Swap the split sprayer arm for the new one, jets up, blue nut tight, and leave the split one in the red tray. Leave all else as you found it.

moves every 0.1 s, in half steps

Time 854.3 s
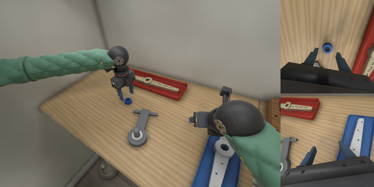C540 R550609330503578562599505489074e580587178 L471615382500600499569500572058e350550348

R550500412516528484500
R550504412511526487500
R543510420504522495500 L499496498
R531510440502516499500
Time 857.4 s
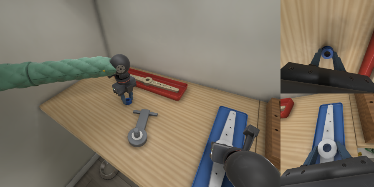C540 R563622312524572565594500465059e586580156 L471623382500600500572500569035e351553346

R499498498500500500490
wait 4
R497486499500498500500 L497488499
R496470500500494500500 L497474499500498500500
R491448500500486500500 L499464498500488500500
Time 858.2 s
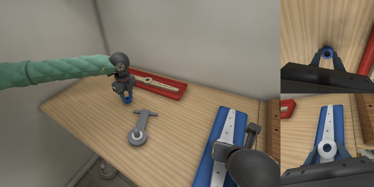C540 R563618313522573565595500468059e588579156 L471620382500600500571500571035e350552347

R482434501502476499500 L499458498500478500500
R471442505502470499500 L499462498500472500500
R457456509501466502500 L499466498500468500500
R449470512501464502500e525470525 L497468499500468500500e512496505
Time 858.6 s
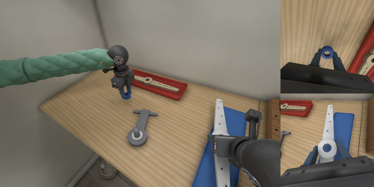C540 R556607314506572569600500491059e594571157 L471613382500600500554500584035e350551347

R445476512500464500500e522472529 L498468501500466500500e512494505
R442480511500464500500 L500470500500466500500
R442482511500464500500 L498472496500468500500
R442484511500462500500 L498472496500470500500
